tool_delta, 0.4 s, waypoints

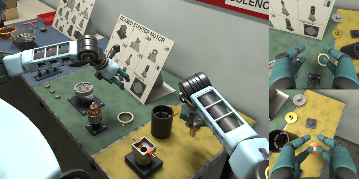R 206 552 603, 23 87 44, 90 -1 -44, 17, tips 19 -17 131, 19 16 131, -19 14 132, -19 -10 131. L -62 523 787, 38 82 42, 75 -1 -67, 47, tips 19 32 131, 19 -32 131, -19 -31 131, -19 32 131. Base. Camera 1533, 0 58 81, 100 0 0

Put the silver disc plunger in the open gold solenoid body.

R451433438514499473499i500500501m500489496r500512495 L500500500500500500501t500500500i500500500m500500500r500500500 B500500500
